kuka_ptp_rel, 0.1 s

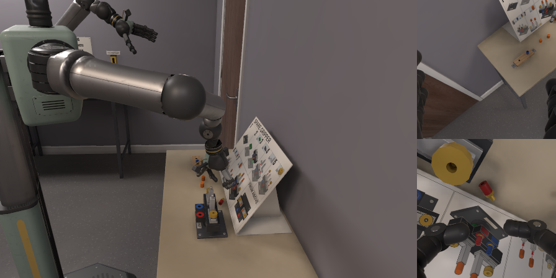R joints 86 54 -108 105 -61 -17 36, 536 -294 90, 22 0 -98, -21 98 -5, 32, tips 0 -26 129, 23 101 131, 0 24 131, -23 103 129. L joints -36 83 84 131 -70 27 164, 449 308 527, 61 -55 -57, -79 -48 -38, 126, tips 0 76 145, 23 -74 147, 0 -74 147, -23 -74 147. Torso joints 864. Camera 77 -1025 657, 44 80 -41, 88 -47 3

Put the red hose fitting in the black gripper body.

R: PTP_REL {A1 -1.44, A2 -1.73, A3 0.23, A4 -3.86, A5 0.03, A6 2.13, A7 3.01}
R: GRIP(32.3)
